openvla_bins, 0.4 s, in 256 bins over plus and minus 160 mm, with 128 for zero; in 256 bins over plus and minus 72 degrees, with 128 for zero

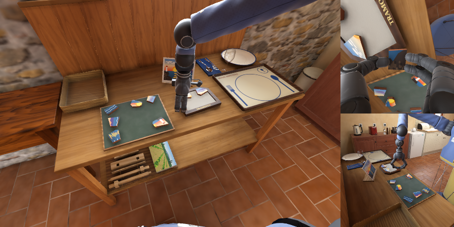R 57 -43 797, 0 67 74, -14 74 -66, 35, tips 0 -30 159, 15 28 160, -15 28 160. Camera 627, 0 -66 -75

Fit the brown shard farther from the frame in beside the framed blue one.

165 117 148 128 99 95 35 128 128 128 128 128 128 128 128 128
